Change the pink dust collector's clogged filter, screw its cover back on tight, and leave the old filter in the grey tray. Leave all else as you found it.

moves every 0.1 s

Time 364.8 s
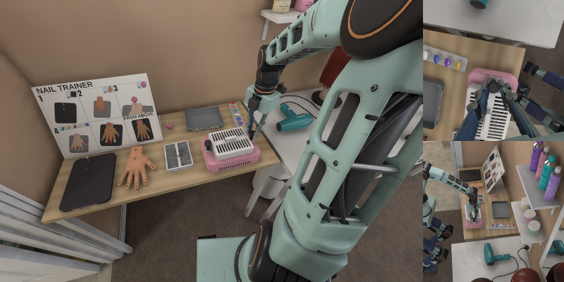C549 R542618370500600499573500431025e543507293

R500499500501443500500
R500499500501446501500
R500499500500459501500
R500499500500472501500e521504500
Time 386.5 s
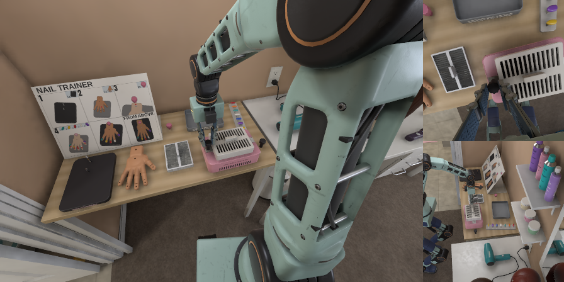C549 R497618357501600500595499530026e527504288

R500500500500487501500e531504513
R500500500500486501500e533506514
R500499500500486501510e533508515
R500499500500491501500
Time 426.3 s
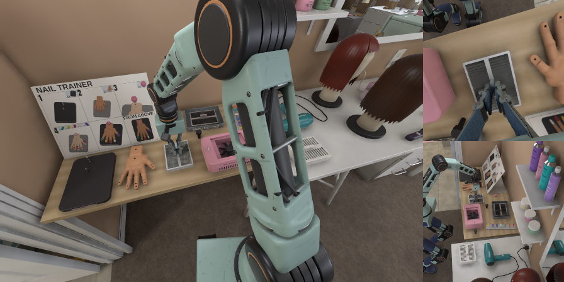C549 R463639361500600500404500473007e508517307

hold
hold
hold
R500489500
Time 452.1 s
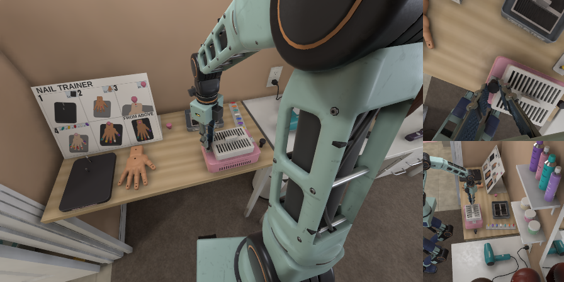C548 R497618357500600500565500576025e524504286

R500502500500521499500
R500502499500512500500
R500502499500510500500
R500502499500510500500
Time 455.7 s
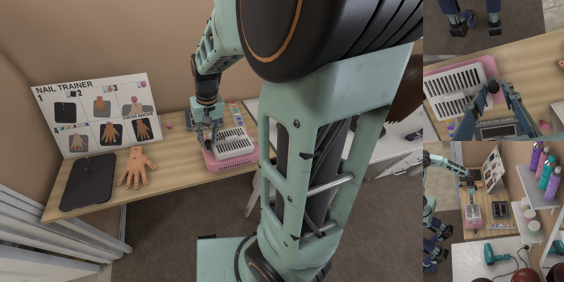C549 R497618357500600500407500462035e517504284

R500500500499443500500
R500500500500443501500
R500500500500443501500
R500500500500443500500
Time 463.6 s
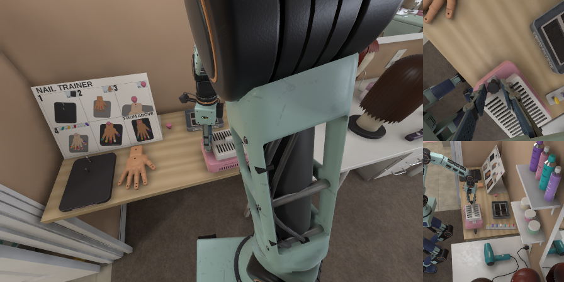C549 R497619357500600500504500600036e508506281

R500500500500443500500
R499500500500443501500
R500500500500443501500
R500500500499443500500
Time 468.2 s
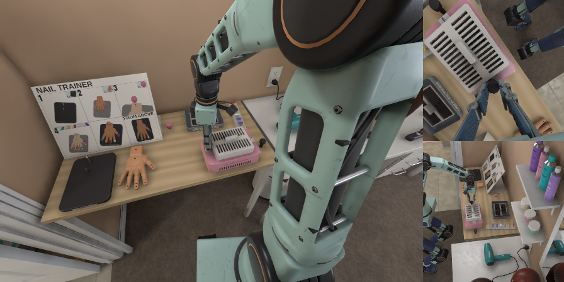C549 R497619357500600501479501402025e525504286

R501500500499557499500
R501500500500556500500
R501500499500556500500
R500500499500556500500
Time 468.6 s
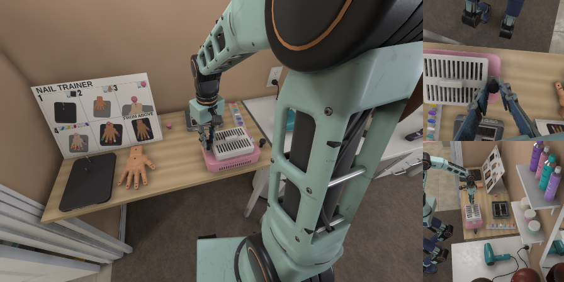C549 R497619357500600500413500451025e523504286

R500500499500557499500
R500500499500556499500
R500500499500556499500
R500500499500557499500
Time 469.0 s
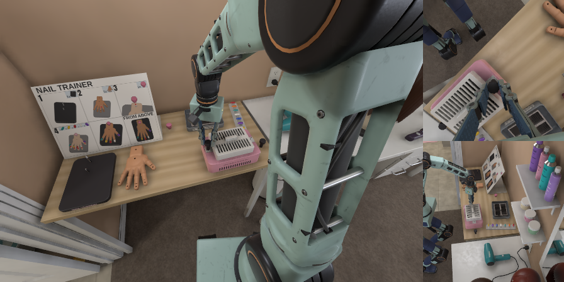C549 R497619357499600500405499533025e521504285

R500500499500557499500
R500500499500556499500
R500500500500556499500
R500500500499556499500
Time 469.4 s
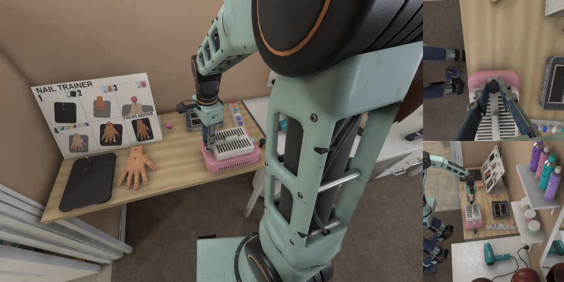C549 R497619357500600501462499593025e520504285

R500500500499556500500
R500500500500556500500
R500500500500556499500
R500500500500555499500
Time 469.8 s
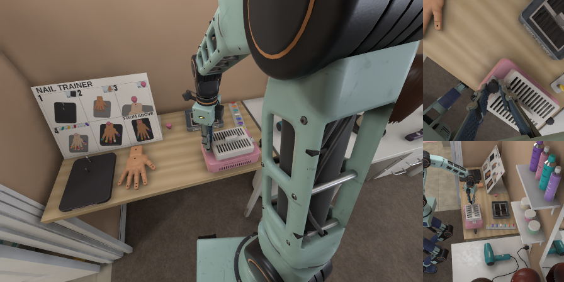C549 R497619357500600500544500590025e518504284

R500500500500544500500
R500500500500534500500
R500500500500529500500
R500500500500528500500
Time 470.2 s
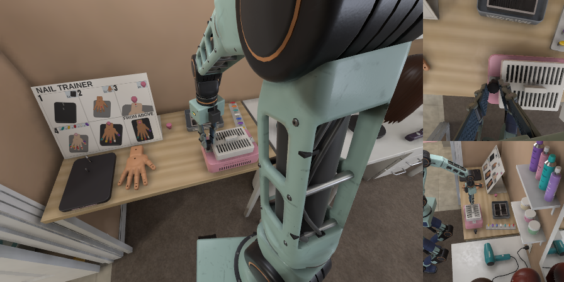C549 R497619357500600500586500552025e517504284

R500500500500522500500e487501496
R500500500500517499500e474503493
R500500500500515499500e468506491
R500500500500514499500e469507491
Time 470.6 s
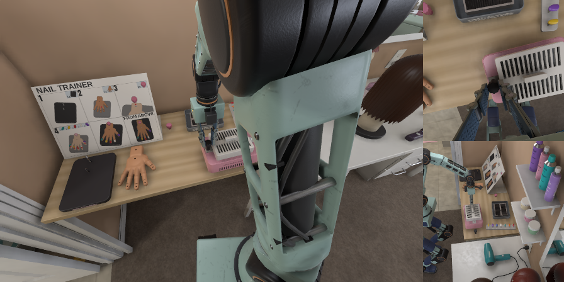C549 R497619357500600500597500526025e508506281

R500500500500508499500
R500500500500503499500
hold
R500500500500500500500
hold
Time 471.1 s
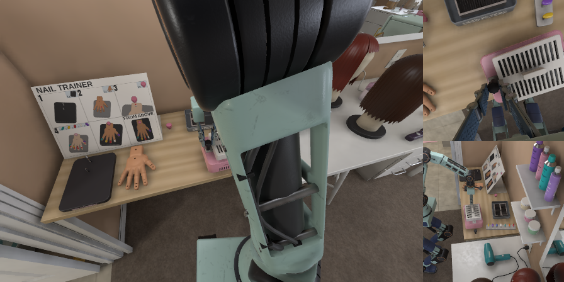C549 R497619357500600500598500519025e504507280

hold
hold
hold
R500500500500500500517
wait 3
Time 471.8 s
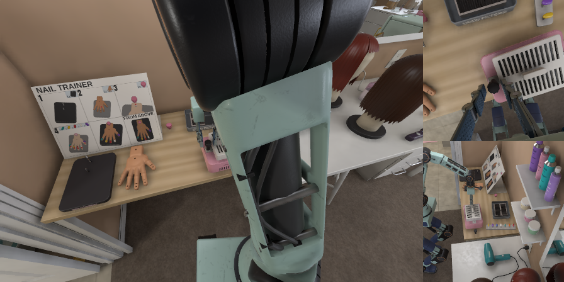C549 R497619357500600500598500519043e504507280

hold
hold
R501491500500495500500
R503483501500488500500
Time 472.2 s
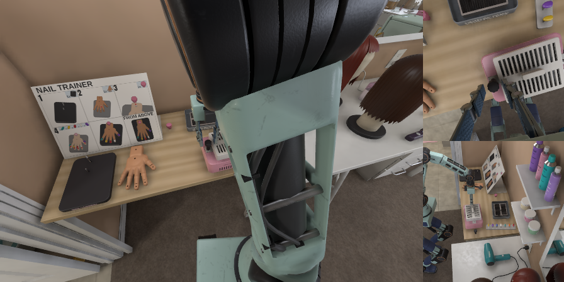C549 R497616357500600500597500525042e505506280

R512482504500472500500
R522485507500456500500
R530488509499450501500
R533492509499449500500
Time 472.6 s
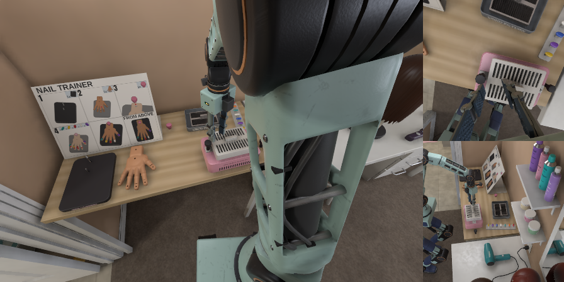C549 R507610360500600500563500577042e512504280

R534495511500448500500
R533497510500448500500
R533499510500449500500
R533500510500448500500
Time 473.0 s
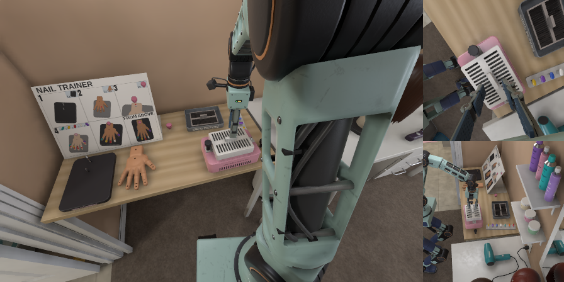C549 R522609364500600500491500600042e517504283

R534501510500448500500
R534503510500448500500
R533505510500449500500
R532506510500449500500
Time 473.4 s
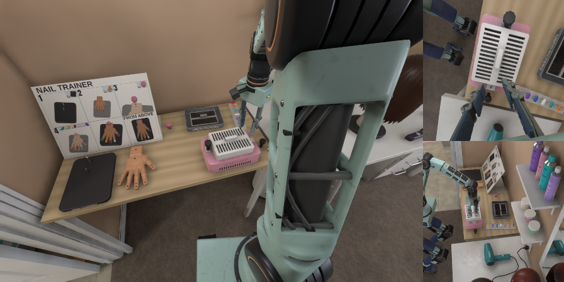C549 R537610369500600500424500565042e521505289

R532508510500449500500e506505516
R532511510500448500500
R530514509500448500500
R529517508500448501500
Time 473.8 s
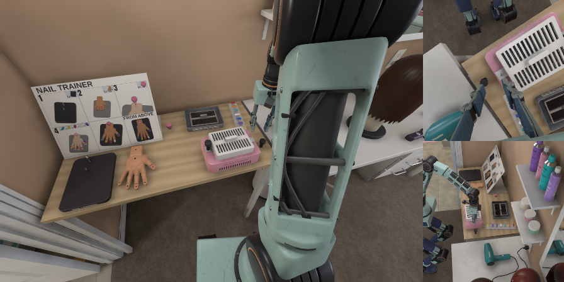C549 R550616373500600500400500492042e525508296

R525522507500448501500
R520526506501448500500
R513525504501448500500
R506521502501452500500
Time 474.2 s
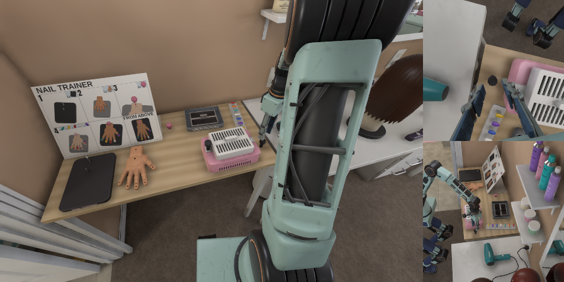C549 R558626375500600500434499425042e531511304

R502512501501470500500
hold
hold
R500500500500500499500
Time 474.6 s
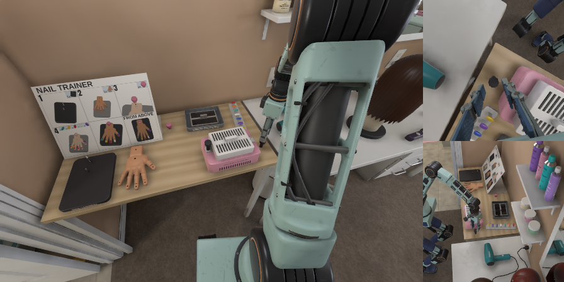C549 R558628375500600500448500414042e533512305

R500500500
R499500500500500500500
R500501500
R500508499
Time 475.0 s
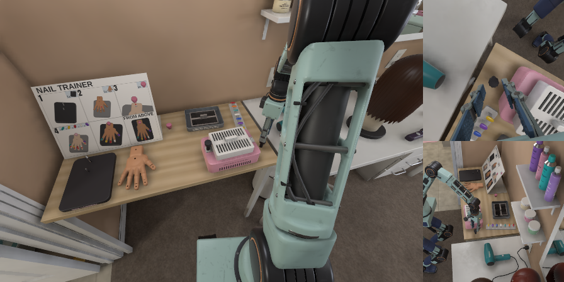C549 R558629375500600500449500414042e533512305

R500515499
R500518500
R500516500
R500509500
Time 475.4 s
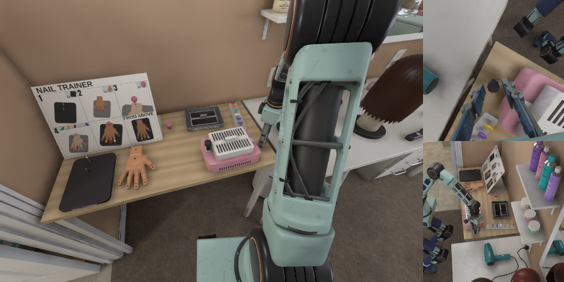C549 R558636375500600500449500414042e533514308

hold
R500500500
R500500500500500500479
hold
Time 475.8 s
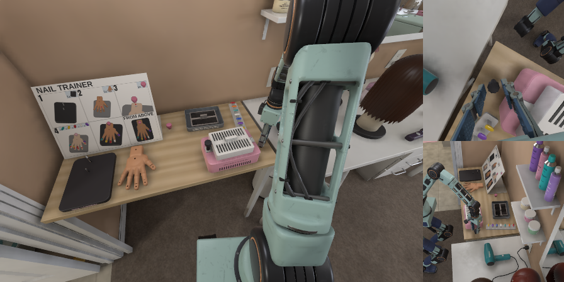C549 R558636375500600500449500414035e534514308

hold
hold
hold
hold
R499491500500490500500
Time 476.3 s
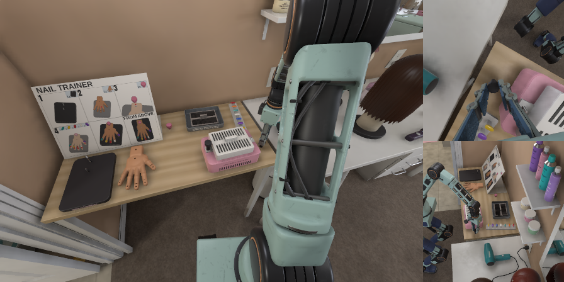C549 R558636375500600500450500413025e534514308

R499482500500479500500e500494490
R496473499500467501500e501492485
R493470498500458501500
R490468497500454500500
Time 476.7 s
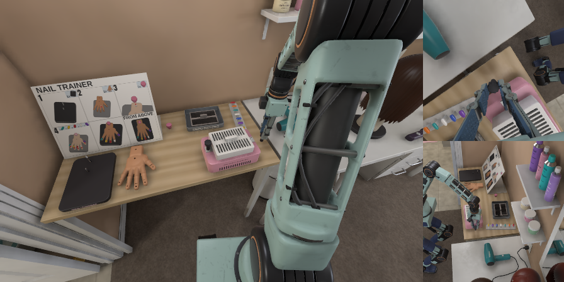C549 R556623374500600501501501400025e534510302

R487471496500453500500
R484473495500453500500
R481475494499454500500
R479478493499453500500
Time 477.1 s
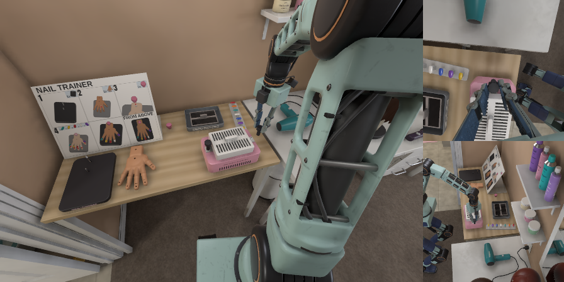C549 R548612372501600500566500425025e535506294

R478483493500454501500
R484493494500460501500
R491503497499469501500
R496505499499483501500
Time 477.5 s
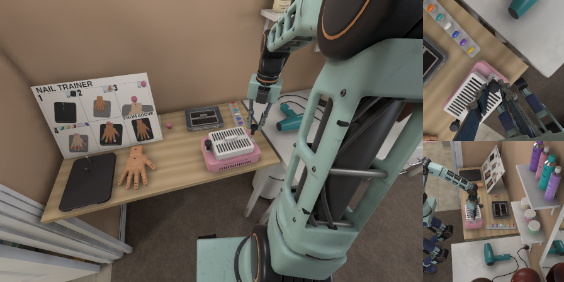C549 R542610370500600500595500469025e535505290

R499502500500494500500
hold
hold
hold
R500502500
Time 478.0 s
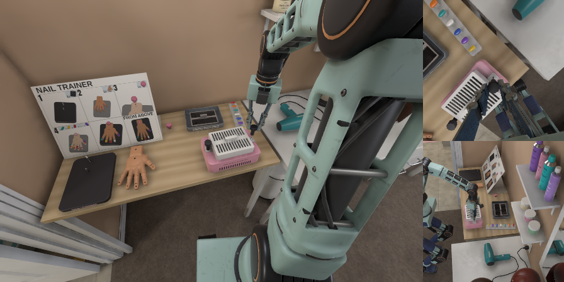C549 R542610370500600500596500471025e535505290

R500505500
R500506500
R500505500500499500500
R500505500
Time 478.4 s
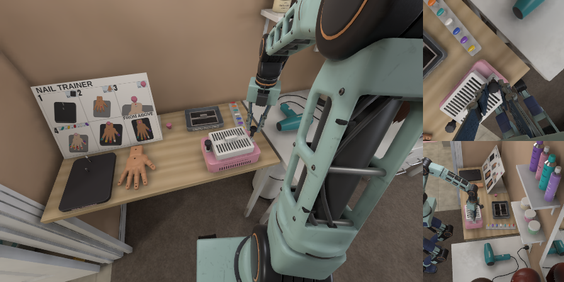C549 R542612370500600500596500472025e535505291

R500506500
R500506499
R500505499500499500500
R500505500
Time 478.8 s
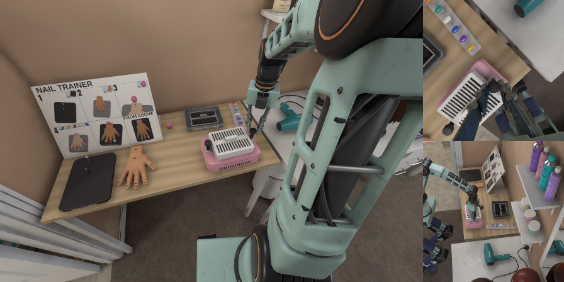C549 R542615369500600500596500473025e535506292

R500505501
R500506500
R500505500
R500505500
